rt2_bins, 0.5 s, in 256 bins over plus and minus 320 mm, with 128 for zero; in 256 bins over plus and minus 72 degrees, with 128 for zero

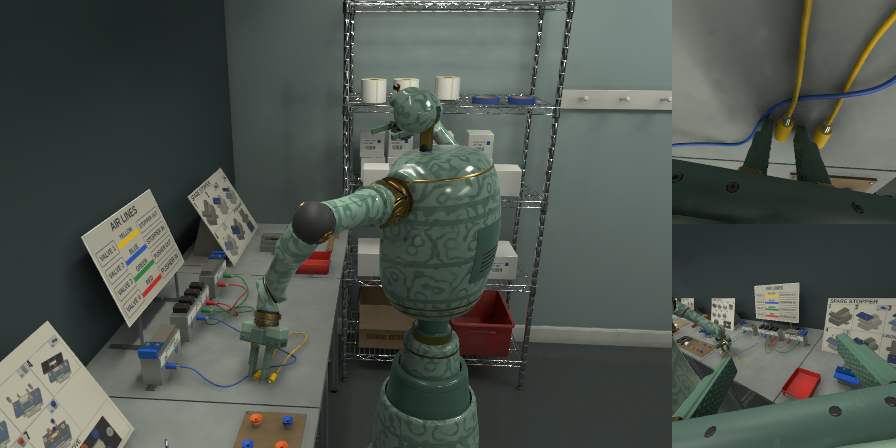R 382 -312 457, 37 91 -17, 93 -37 1, 110. L 192 592 15, -11 41 -90, -97 -25 0, 24. Base. Camera -651 1444 834, 55 -77 -34, -81 -58 0

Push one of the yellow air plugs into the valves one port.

0 128 128 128 128 128 128 0 128 128 128 128 128 128 255 128 128 128
